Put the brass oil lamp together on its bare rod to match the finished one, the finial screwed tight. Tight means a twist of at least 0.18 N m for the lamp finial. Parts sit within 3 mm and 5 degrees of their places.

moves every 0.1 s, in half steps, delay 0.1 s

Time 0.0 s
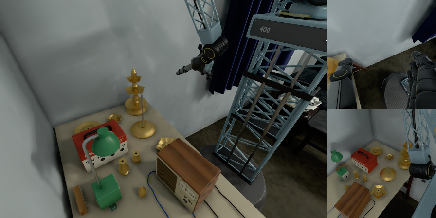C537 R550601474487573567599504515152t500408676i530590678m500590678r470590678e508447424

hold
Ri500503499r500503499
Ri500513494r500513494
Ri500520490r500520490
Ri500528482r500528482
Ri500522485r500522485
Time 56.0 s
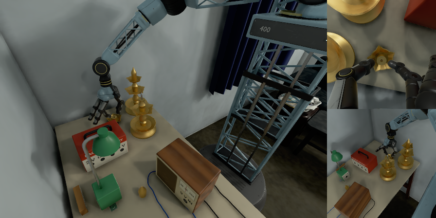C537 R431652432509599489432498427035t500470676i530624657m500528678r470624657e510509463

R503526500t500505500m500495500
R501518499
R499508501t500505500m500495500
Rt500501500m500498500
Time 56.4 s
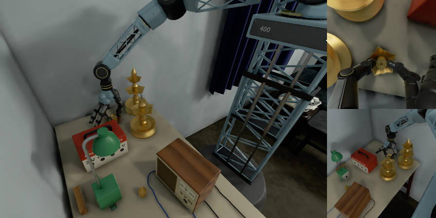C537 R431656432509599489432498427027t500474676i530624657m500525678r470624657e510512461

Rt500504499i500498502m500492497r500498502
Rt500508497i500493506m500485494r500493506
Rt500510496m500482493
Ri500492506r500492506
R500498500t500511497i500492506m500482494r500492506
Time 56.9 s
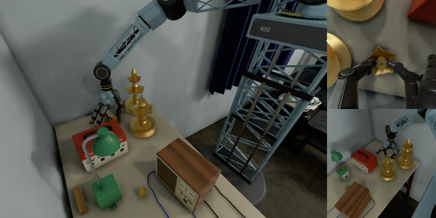C537 R431656432509599489432498427025t500475675i530619661m500524678r470619662e510513461

R500486500t500510497i500492506r500492506
R500468500i500492505r500492505
R499442496i500492505r500492505e502452520
R499422487i500492505m500483494r500493504
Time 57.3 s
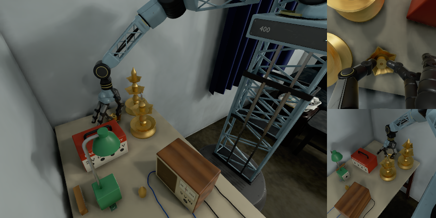C537 R431653432509599489432498427025t500475675i530610668m500523678r470610668e510510462

R503408473i500492505r500492505
R509400459499502499500i500492504r500493504
R526398458
R543400464499502499500e514398522
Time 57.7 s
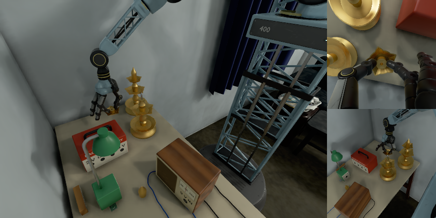C537 R433633426508599489431497428025t500475675i530599674m500523678r470600674e510487465

R557402473499504499500i500496502r500498501
R562404479
R568406480499502499500
R571410480499502499500e533404519
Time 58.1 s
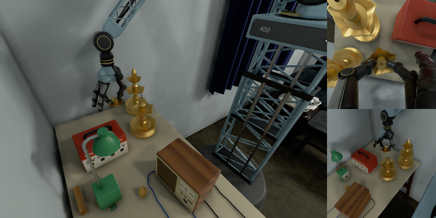C537 R445613420507599489430497429025t500475675i530595676m500523678r470598675e516464470

R571414480e536410516
R566424481499502496500e533420510
R556440482e528436504
R543458485e522454504
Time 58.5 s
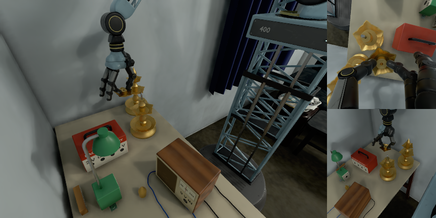C537 R459596416507599489429497430025t500475675i530594677m500523678r470598675e523446471

R527474492e514474504
R514486495e507488502
Re501498501
R501498499500500500500
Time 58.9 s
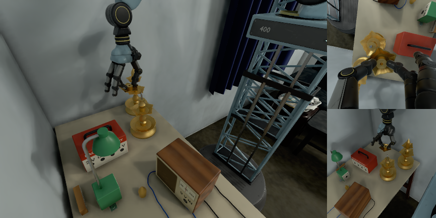C537 R464591415508599488429498430025t500475675i530594677m500523678r470598675e525442472

hold
R501498499
hold
hold
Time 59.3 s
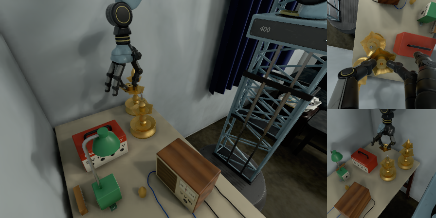C537 R464591415508599488429497430025t500475675i530594677m500523678r470598675e525442472

hold
R518500500
R536500498500502500500
R551502497
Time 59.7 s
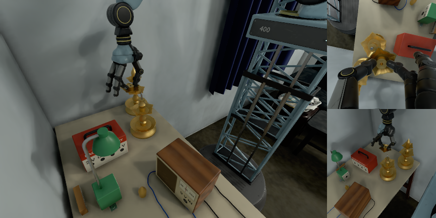C537 R468592414508599488428497430025t500475675i530594677m500523678r470598675e525440471

R554504497499504499500
R547506498e511488506
R531506499e507492505
R517508498500500500500
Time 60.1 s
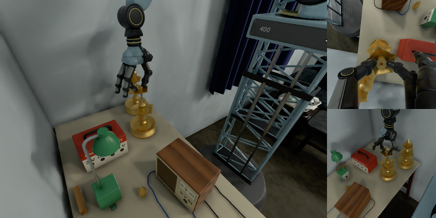C537 R477593414508599488427497432025t500475675i530594677m500523678r470598675e527437472

R507508499
R500510500
R500510500
R500508500
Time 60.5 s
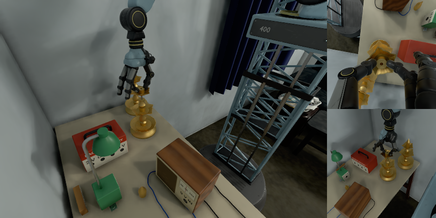C537 R478595414508599488427497432025t500475675i530594677m500523678r470598675e527438471

R500506500
R500504500
hold
hold
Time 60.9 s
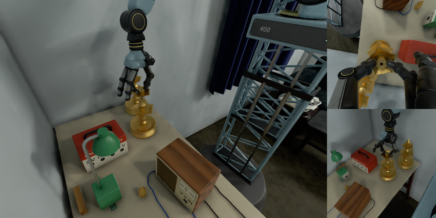C537 R478596414508599488427498432025t500475675i530594677m500523678r470598675e526438471

hold
R500512500
R500526500501500501500e489518497
R500532497
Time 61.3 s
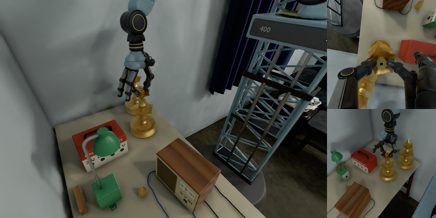C537 R478599414508599488427497432025t500475675i530594677m500523678r470598675e525440471

R501528499
R500522500
R500514500
R499506499
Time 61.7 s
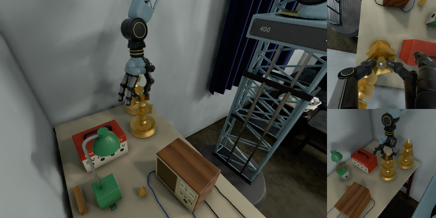C537 R478604414508599488427498432025t500475675i530594677m500523678r470598675e523443470

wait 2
R501502499t500506498m500491497
Rt500501500m500499500
R501500499t500499500m500501500
hold
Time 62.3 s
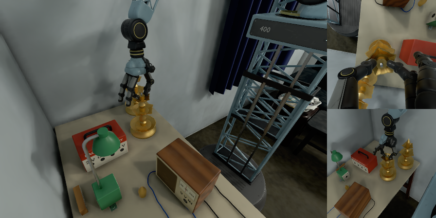C537 R478604414507599489427498432027t500475675i530594677m500525678r470598675e523443470

Rt500498500m500501500
R500500500t500498500
Rt500496500m500502499
hold
R500496500m500501500
R497480503t500492501i500507497m500504501r500506497
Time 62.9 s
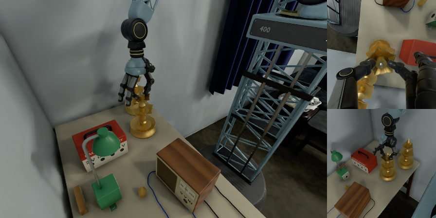C537 R478604413507599488427497432031t500473675i530594677m500527677r470598675e523443470

R494464503t500490501i500517491m500505501r500515491
R502462493t500494501i500521487r500516490
R514472474499500499500t500498500i500519487r500514490
R531484445499498499500i500513490r500513490e496480471
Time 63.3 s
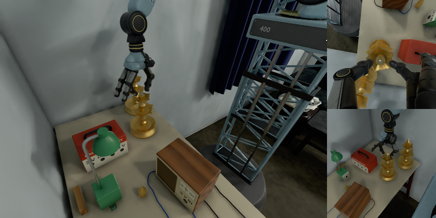C537 R478597412507599488427497432043t500465676i530614665m500531678r470613666e525438469

R546494419500494500500t500501500i500510492r500511491e485478444
R555504397503488500500e473480416
R555510384504484502500e467486398
R546516381505480503500i500502498e464494388
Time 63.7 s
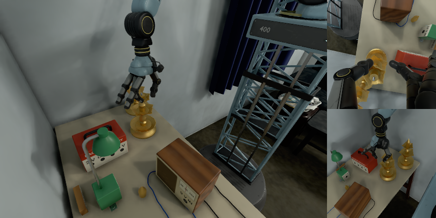C537 R487597395508599489431498427043t500466676i530623658m500532678r470623658e522435459

R541520380504478504500r500501499
R535524377503476503500
R529528377503476503500e471520381
R524530377504478504500e475528382
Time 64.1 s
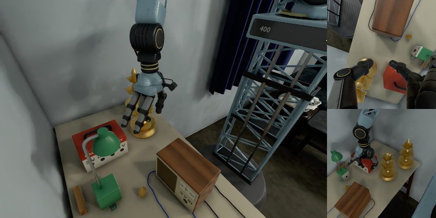C537 R495601369507600493444498417043t500466676i530624657m500532678r470624657e515434434

R518532376504478504500
R514536378503478506500
R508542380503478506500
R501548381503478506500e486562400
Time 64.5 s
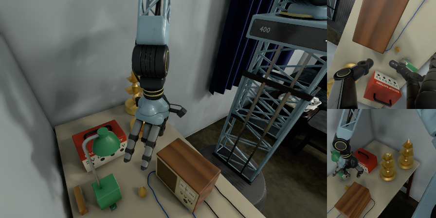C537 R498609344505600497458499409043t500466676i530625657m500532678r470625657e510442410

R492554389503478506500
R476564414501478504500
R466572441500480506500
R455580476500486506500
